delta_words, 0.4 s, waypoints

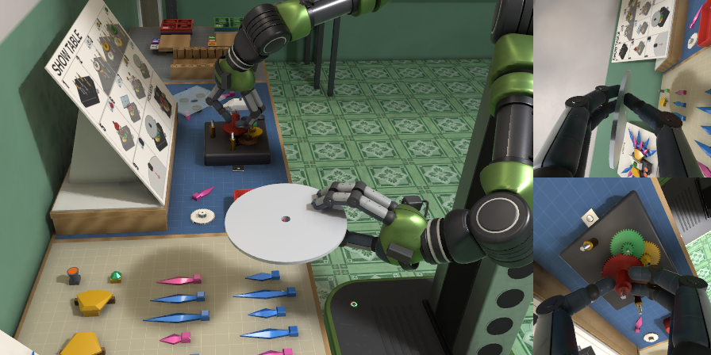R -58 563 1055, 0 100 0, 91 0 -42, 16, tips 0 -17 129, 12 16 130, -12 16 130. L 89 448 603, -91 -17 37, -16 98 7, 0, tips 0 9 144, 12 -7 146, -12 -6 146. Base. Camera 625, 1 56 83, 100 -2 0

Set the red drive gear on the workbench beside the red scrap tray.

R right 0 close 6t500501500i500497501m500495500 L right 0 tipaway 0t500475486i500527483m500523487 B500500500
